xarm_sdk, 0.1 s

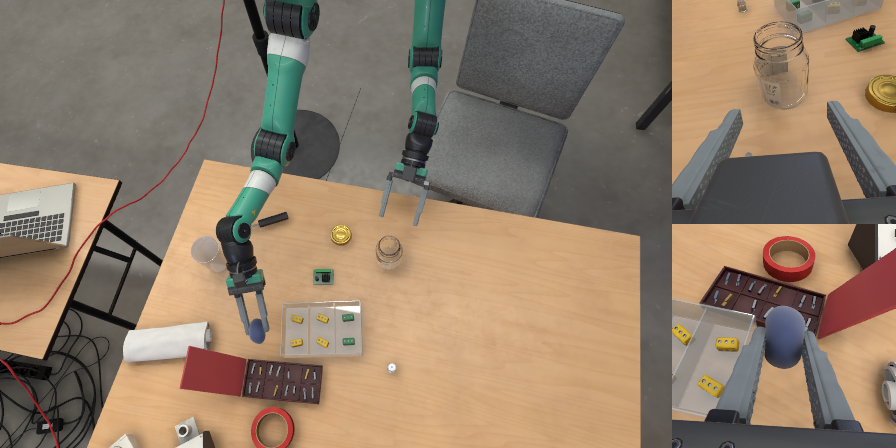R 446 -645 106, 72 -33 -61, -42 -91 0, 32. L 400 -191 72, 53 -69 -50, -79 -61 0, 80. Base. Camera 777 -520 1182, -38 15 -91, 55 83 -9
right.set_servo_cartesian([446.4, -644.8, 105.7, -179.8, -52.1, -25.2])
right.set_gripper_position(340)
left.set_servo_cartesian([399.8, -190.6, 71.7, -179.8, -59.9, -52.8])
left.set_gripper_position(850)
base.move(0.0, 0.0, 0.0)

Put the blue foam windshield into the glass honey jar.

right.set_servo_cartesian([446.5, -644.7, 105.6, -179.8, -52.0, -25.2])
right.set_gripper_position(330)
left.set_servo_cartesian([399.9, -190.6, 71.7, -180.1, -59.9, -52.4])
base.move(1.1, 1.1, 0.0)
